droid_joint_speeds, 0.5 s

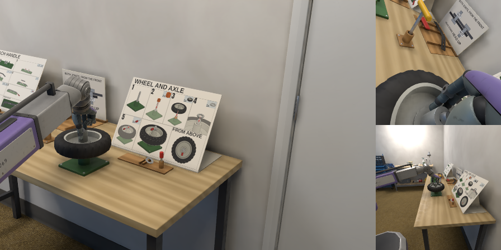R joints 34 100 143 14 -66 -26, 670 -352 923, -1 -3 -100, 98 -18 0, 25, tips 14 25 121, 24 62 122, 6 67 123, -7 29 64, -17 31 57. Torso joints 514. Base. Camera -730 -297 1473, 89 -29 -34, -29 -95 4

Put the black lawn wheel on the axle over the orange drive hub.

[-0.01, -0.03, -0.007, -0.06, 0.05, 0.11, 0.89, 0.002, 0.002, 0.000, 0.000, 0.000, 0.000, 0.000, 0.000, 0.000, 0.000, 0.000, 0.000, 0.000, 0.000, 0.000, 0.000, 0.000, 0.000, 0.000]
